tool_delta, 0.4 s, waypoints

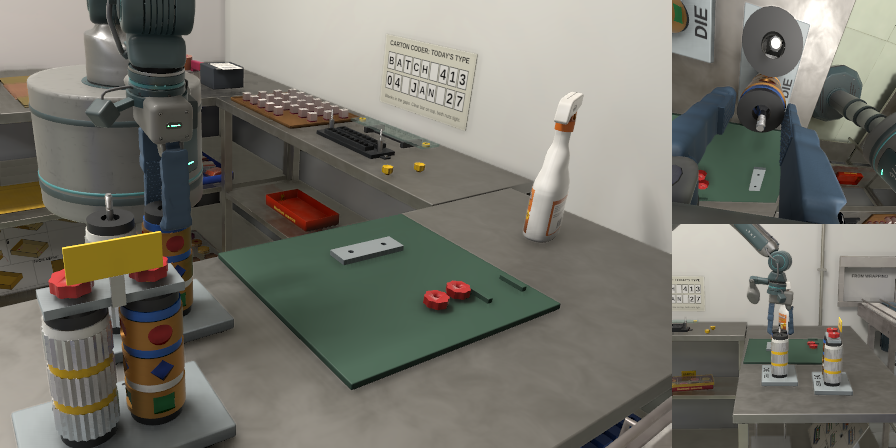R -207 309 737, -5 99 9, -53 -10 84, 58. Camera 477, 3 41 91, 100 -7 0

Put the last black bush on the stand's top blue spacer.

R486504490
